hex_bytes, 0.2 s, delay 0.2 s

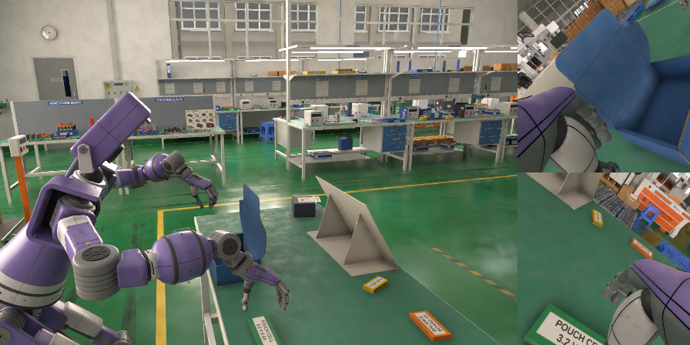R 0 595 907, -1 100 0, 96 1 27, 84, tips 15 -3 124, 21 96 126, 4 96 126, -13 96 122. L -226 500 1467, 19 98 3, -93 17 32, 25, tips 15 -26 124, 21 -67 125, 4 -67 125, -13 -67 122. Base. Camera 691, 0 24 97, 100 2 0

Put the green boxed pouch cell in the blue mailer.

8017F69A480080080020C800800800800800800800800800800800800800800800800800800BC2800800800800800800800800800800800800800800800
